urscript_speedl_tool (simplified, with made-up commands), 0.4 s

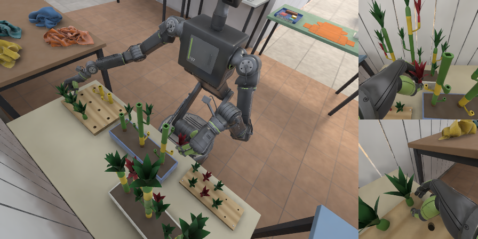R -573 846 773, -12 72 -68, -98 0 17, 37, tips 15 21 124, 24 73 126, 7 73 125, -10 40 66, -21 39 59. L 84 596 329, -59 80 9, 34 14 93, 5, tips 15 -38 124, 24 -58 125, 6 -57 125, -10 -43 56, -22 -41 51. Base. Camera 872, 10 79 61, 99 -13 0

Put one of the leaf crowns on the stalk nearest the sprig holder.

right: speedl(in_tool([0.033, 0.002, 0.060, 0.00, 0.00, 0.00]), a=5)
right: rq_move(190)
right: set_thumb([0.000, 0.017, 0.000])
right: set_index([-0.002, -0.024, 0.000])
right: set_middle([-0.002, -0.019, 0.000])
right: set_ring([0.000, 0.000, 0.000])
right: set_little([0.000, 0.000, 0.000])
left: speedl(in_tool([0.031, -0.014, 0.046, -0.01, 0.02, -0.01]), a=5)
left: rq_move(255)
left: set_thumb([0.000, 0.000, 0.000])
left: set_index([0.000, 0.000, 0.000])
left: set_middle([0.000, 0.000, 0.000])
left: set_ring([0.000, 0.000, 0.000])
left: set_little([0.000, 0.000, 0.000])
set_base([0.000, 0.000, 0.000])
